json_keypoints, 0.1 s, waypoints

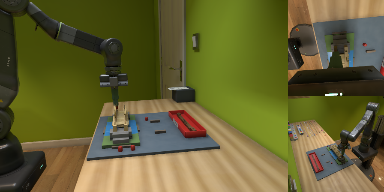R 495 89 946, 1 0 -100, 100 0 1, 0. Base. Camera 529 -765 1148, 10 97 -21, 99 -11 -4
{"arm": {"points": [494.3, 89.1, 1065.5, 485.0, 89.5, 945.5, 505.0, 89.4, 945.6]}, "base": [0.0, 0.0, 0.000]}

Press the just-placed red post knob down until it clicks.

{"arm": {"points": [506.6, 88.6, 1072.6, 484.1, 89.2, 952.6, 529.1, 88.7, 952.6]}, "base": [0.2, -0.5, -0.001]}
